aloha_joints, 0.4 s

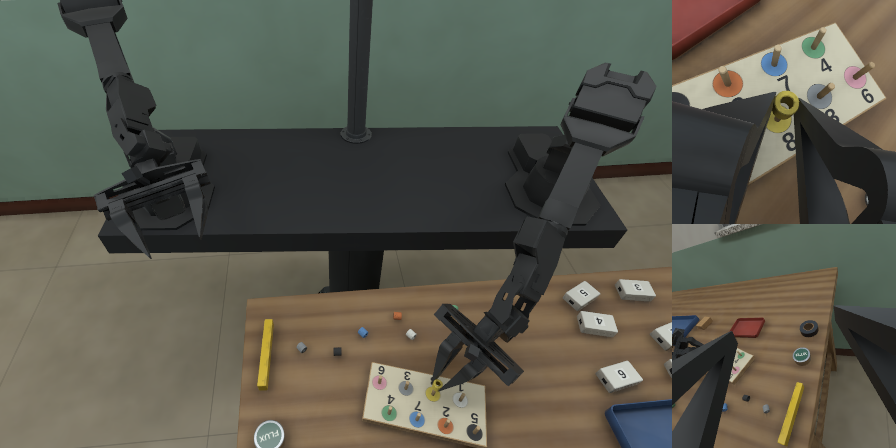R joints 26 -24 132 -45 -1 -132, 430 -285 1107, 85 43 -29, 44 -90 -6, 66. L joints 33 33 93 53 18 114, 528 105 861, 42 -57 -71, -81 -59 0, 14. Camera 791 -69 1525, -68 1 -73, 1 100 0
[0.577, 0.572, 1.620, 0.919, 0.318, 1.983, 0.21, 0.455, -0.416, 2.298, -0.781, -0.021, -2.300, 1.00]

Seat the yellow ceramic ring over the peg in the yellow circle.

[0.577, 0.587, 1.620, 0.940, 0.322, 1.954, 0.06, 0.455, -0.416, 2.298, -0.781, -0.021, -2.300, 1.00]
